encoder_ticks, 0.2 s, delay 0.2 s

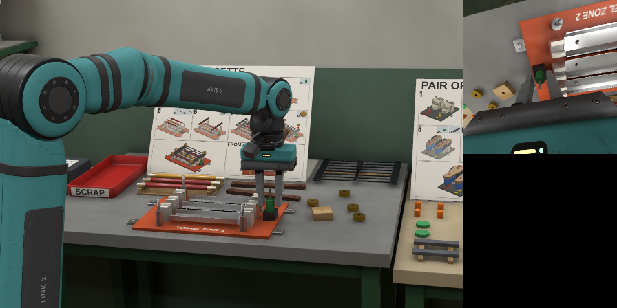R joints 8 4 101 0 74 -28, 689 -92 50, 0 0 -100, -34 94 0, 26. Camera -598 -880 598, 79 54 -28, 55 -83 -4
2142,2099,3198,2046,2894,1726,26

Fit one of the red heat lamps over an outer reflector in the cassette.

2130,2090,3118,2046,2983,1833,26
